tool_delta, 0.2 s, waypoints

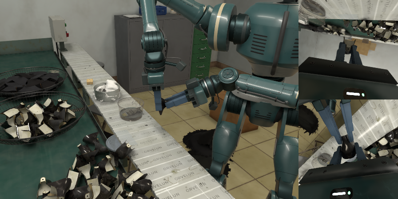R 35 373 761, 11 99 0, -2 0 -100, 38. L 70 368 761, -91 42 3, -3 1 -100, 19. Camera 1278, 0 42 91, 100 -1 0

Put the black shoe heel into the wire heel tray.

R500500500500500500463 L500500500500499500511
